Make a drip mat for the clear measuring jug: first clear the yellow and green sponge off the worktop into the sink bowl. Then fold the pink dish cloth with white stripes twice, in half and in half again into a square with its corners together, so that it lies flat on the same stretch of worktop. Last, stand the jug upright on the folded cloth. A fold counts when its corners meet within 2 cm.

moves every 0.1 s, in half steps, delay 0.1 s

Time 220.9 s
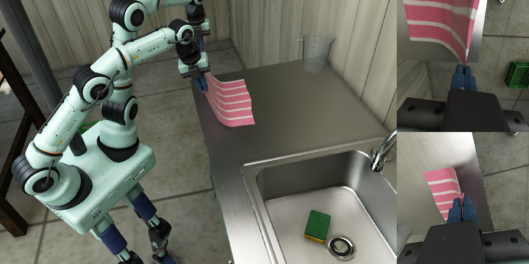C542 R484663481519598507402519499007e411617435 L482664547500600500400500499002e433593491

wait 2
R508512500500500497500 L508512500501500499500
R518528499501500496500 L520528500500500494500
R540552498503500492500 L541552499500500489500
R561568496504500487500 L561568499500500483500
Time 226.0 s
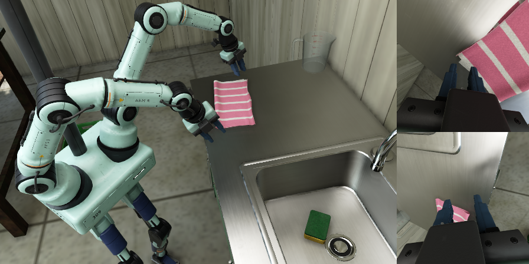C542 R489679435537590523417543464043e400601393 L521692547524597508426524437025e447606507

R392470387481472518503 L476500501490454510500
R392470387481472518500 L475500503490454510500
R392470387483474517504 L475500500490454510500
R392470387483474517500 L475500500490454510500
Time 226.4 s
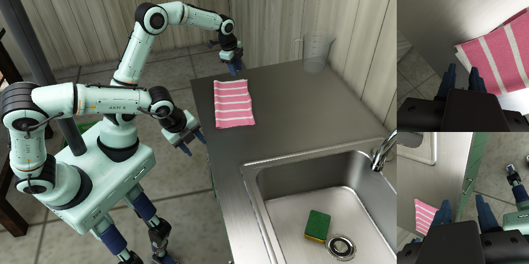C542 R470673416525595518421531447050e387596384 L516692547516598508445516418026e447606507

R392470387483474517503 L475500500490454510500
R392470387481474518500 L475498500490454510500
R391470386481474518503 L476498501490452510503
R391468386481474518500 L475498500490454510500
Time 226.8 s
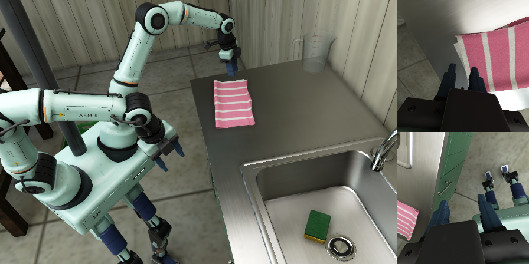C542 R456669401516598513426521435056e374593379 L513692547510599507463510408027e448606507

R393468384481474518503 L475500500490454510500
R395468387483474517500 L476500498490456510500
R402470394483476517500 L477500500491458508500
R419474411486480514500 L482500498494464508500
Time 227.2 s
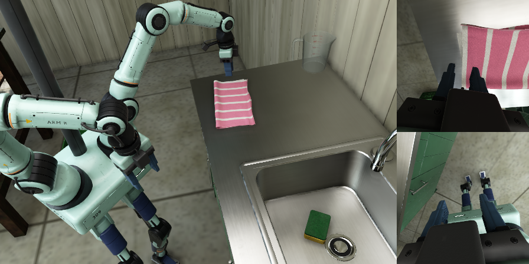C542 R439665384506600505435508424059e361592376 L509692547504600503486503401029e448607507

R440480433490486513500 L486500500496474507500
R462488459 L493500499496484504500
R482494479
R494498491499498501500
